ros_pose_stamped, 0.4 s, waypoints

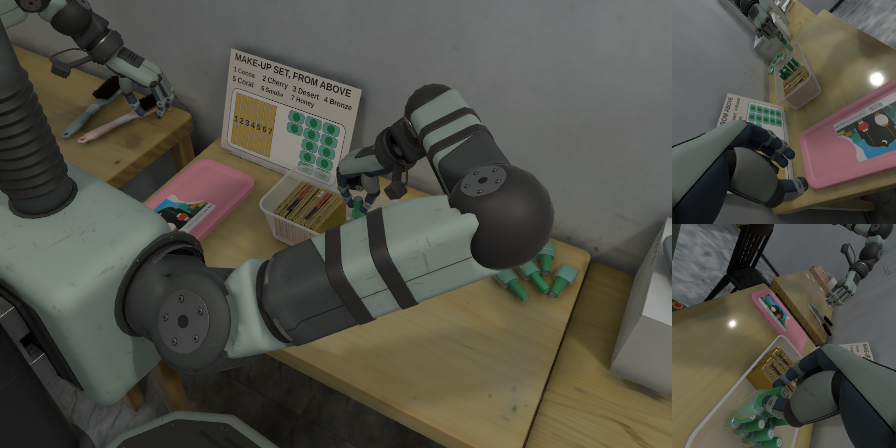R 421 -157 160, -1 -1 -100, -7 100 0, 3, tips 14 27 104, 13 50 105, 5 37 54, -8 36 48. L 399 282 174, 1 0 -100, -47 88 -1, 23, tips 12 -22 104, 18 -57 105, 4 -57 106, -11 -57 102. Base. Camera -146 -520 795, 57 41 -71, 57 -82 -1
right_pose: {position: {x: 0.4211, y: -0.1570, z: 0.1601}, orientation: {x: 0.033, y: -0.999, z: 0.002, w: 0.005}}
right_gripper: {position: 0.0034}
right_thumb: {thumb_x: 0.0136, thumb_y: 0.0275, thumb_z: 0.1040}
right_index: {index_x: 0.0132, index_y: 0.0499, index_z: 0.1055}
right_middle: {middle_x: 0.0053, middle_y: 0.0369, middle_z: 0.0544}
right_ring: {ring_x: -0.0081, ring_y: 0.0359, ring_z: 0.0479}
left_pose: {position: {x: 0.3988, y: 0.2816, z: 0.1742}, orientation: {x: -0.242, y: 0.970, z: -0.003, w: 0.004}}
left_gripper: {position: 0.0226}
left_thumb: {thumb_x: 0.0122, thumb_y: -0.0217, thumb_z: 0.1042}
left_index: {index_x: 0.0177, index_y: -0.0567, index_z: 0.1051}
left_middle: {middle_x: 0.0037, middle_y: -0.0570, middle_z: 0.1057}
left_ring: {ring_x: -0.0107, ring_y: -0.0568, ring_z: 0.1023}
base: {forward: 0.0000, left: 0.0000, turn_left: 0.000}

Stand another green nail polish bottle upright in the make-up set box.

right_pose: {position: {x: 0.4198, y: -0.1588, z: 0.1254}, orientation: {x: 0.064, y: -0.997, z: -0.030, w: 0.002}}
right_gripper: {position: 0.0000}
right_thumb: {thumb_x: 0.0142, thumb_y: 0.0340, thumb_z: 0.1020}
right_index: {index_x: 0.0139, index_y: 0.0433, index_z: 0.1035}
right_middle: {middle_x: 0.0053, middle_y: 0.0370, middle_z: 0.0545}
right_ring: {ring_x: -0.0081, ring_y: 0.0355, ring_z: 0.0474}
left_pose: {position: {x: 0.3989, y: 0.2812, z: 0.1742}, orientation: {x: -0.242, y: 0.970, z: -0.004, w: 0.004}}
left_gripper: {position: 0.0232}
left_thumb: {thumb_x: 0.0125, thumb_y: -0.0210, thumb_z: 0.1042}
left_index: {index_x: 0.0177, index_y: -0.0567, index_z: 0.1052}
left_ring: {ring_x: -0.0107, ring_y: -0.0563, ring_z: 0.1023}
